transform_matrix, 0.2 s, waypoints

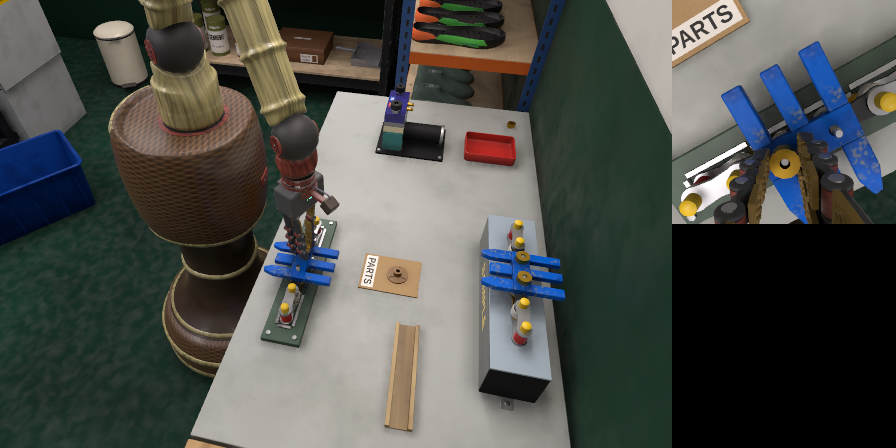R 389 -326 881, 1 0 -100, -51 -86 0, 23. Base. Camera 562 -970 1623, -11 69 -72, 99 16 0
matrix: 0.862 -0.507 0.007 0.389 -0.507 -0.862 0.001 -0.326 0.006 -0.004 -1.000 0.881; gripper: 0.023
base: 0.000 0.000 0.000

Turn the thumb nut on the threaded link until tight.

matrix: 0.863 -0.506 0.007 0.389 -0.506 -0.863 0.001 -0.326 0.005 -0.004 -1.000 0.881; gripper: 0.034
